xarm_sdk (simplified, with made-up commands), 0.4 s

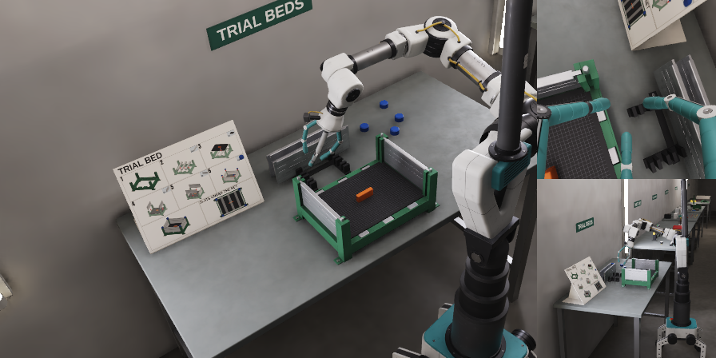R 549 160 188, 33 23 -91, 55 -83 -1, 50, tips 0 -31 199, 28 16 200, -27 16 200. Base. Camera -549 1071 1368, 63 -42 -66, -65 -75 -14
arm.set_servo_cartesian([548.7, 160.0, 188.1, -179.3, -24.1, 33.4])
arm.set_gripper_position(244)
arm.move_thumb(0.0, -31.2, 199.3)
arm.move_index(27.8, 15.5, 199.6)
arm.move_middle(-27.3, 15.9, 199.8)
base.move(0.0, 0.0, 0.0)

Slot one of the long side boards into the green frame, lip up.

arm.set_servo_cartesian([606.8, 115.4, 176.0, -185.5, -16.9, 53.8])
arm.move_thumb(0.0, -31.4, 199.4)
arm.move_index(27.8, 15.4, 199.7)
arm.move_middle(-27.3, 15.7, 199.8)
base.move(-0.1, 0.1, 0.0)
